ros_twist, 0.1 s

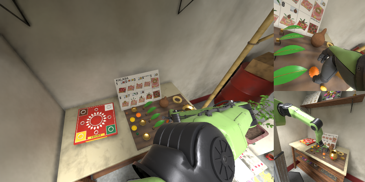R 189 -573 827, 0 -1 -100, 41 -91 1, 55, tips 15 12 124, 24 82 125, 6 82 125, -10 40 66. Base. Head -50 45. Camera 102 -63 1591, 46 -54 -71, -77 -64 0

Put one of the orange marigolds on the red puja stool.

twist: {linear: {x: -0.005, y: 0.002, z: -0.047}, angular: {x: 0.01, y: 0.00, z: -0.05}}
gripper: {position: 0.056}
thumb: {thumb_x: 0.000, thumb_y: 0.000, thumb_z: 0.000}
index: {index_x: 0.000, index_y: 0.000, index_z: 0.000}
middle: {middle_x: 0.000, middle_y: 0.000, middle_z: 0.000}
ring: {ring_x: 0.000, ring_y: 0.000, ring_z: 0.000}
cmd_vel: {linear: {x: 0.000, y: 0.000}, angular: {z: 0.00}}
head: {pan: 0.00, tilt: 0.00}
